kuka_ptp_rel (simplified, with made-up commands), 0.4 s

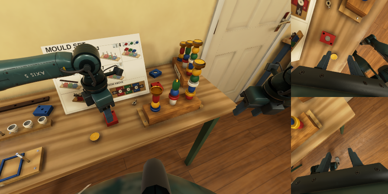R joints 97 75 -99 121 -100 78 47, 425 -322 142, 25 0 -97, 1 -100 0, 53. L joints 84 46 -86 115 -93 91 18, 407 160 128, 1 -2 -100, -78 -62 0, 53. Torso joints 422. Base. Camera 111 4 504, 71 4 -70, 5 -100 0

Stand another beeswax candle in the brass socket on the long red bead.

L: PTP_REL {A1 -3.31, A2 5.60, A3 -0.08, A4 3.71, A5 -2.90, A6 -1.65, A7 25.62}
